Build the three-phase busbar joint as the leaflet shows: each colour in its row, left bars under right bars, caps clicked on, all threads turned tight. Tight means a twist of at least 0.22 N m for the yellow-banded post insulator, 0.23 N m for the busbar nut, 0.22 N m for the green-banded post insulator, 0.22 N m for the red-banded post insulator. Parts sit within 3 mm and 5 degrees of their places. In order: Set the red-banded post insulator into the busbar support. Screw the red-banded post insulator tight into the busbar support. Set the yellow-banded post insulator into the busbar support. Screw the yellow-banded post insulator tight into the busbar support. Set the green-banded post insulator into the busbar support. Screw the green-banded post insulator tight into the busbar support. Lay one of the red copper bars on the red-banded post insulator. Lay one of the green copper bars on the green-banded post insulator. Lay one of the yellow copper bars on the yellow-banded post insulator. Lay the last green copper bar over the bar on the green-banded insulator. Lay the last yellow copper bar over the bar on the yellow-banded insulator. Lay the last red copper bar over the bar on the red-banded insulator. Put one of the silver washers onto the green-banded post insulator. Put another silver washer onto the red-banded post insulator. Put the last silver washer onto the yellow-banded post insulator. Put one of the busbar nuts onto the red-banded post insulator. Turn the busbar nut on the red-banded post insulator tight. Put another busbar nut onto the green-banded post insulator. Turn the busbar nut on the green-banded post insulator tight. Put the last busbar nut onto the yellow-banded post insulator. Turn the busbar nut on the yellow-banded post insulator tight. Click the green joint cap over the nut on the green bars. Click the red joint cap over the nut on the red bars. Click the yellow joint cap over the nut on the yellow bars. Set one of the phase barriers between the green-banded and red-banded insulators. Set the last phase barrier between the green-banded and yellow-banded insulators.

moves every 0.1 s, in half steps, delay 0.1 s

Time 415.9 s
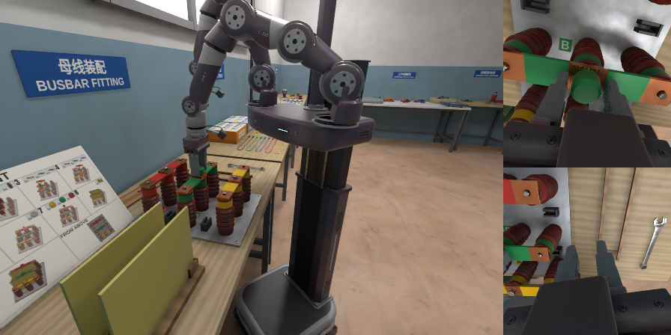C523 R446557498499600498503502600025e475436498 L453584438500600499525501597047e491468431

hold
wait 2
R492514504 L504480498
R477530511 L505464496
R456552520502500501500 L511460491
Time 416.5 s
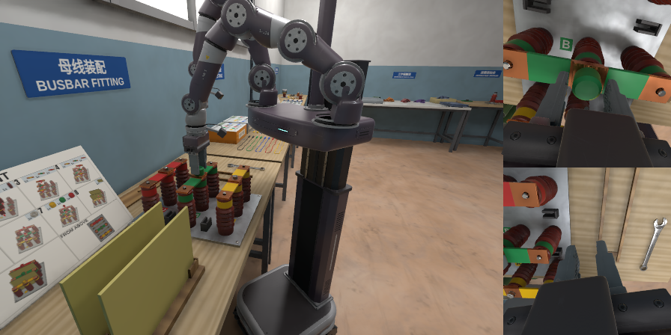C523 R445559498500600498503502600025e473437498 L453582438500600499525501597047e491467431

R440570526502498501510 L521462481500498500500
R430582529 L543464457501490498500
R426588531500498503510 L565464434501480498500
R425590532500496503500 L581466418500466500500
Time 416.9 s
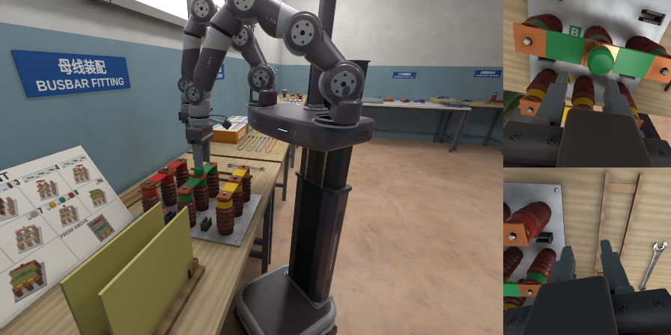C523 R431575504500600498503502600043e456450502 L459574432500600500520500598047e496459427

R425590532500496503507 L590470409498454499500
R425590532500496503500 L594474407498448499500
R422590533 L594476407498444499500
R426586531502498504500 L592478406500444497500
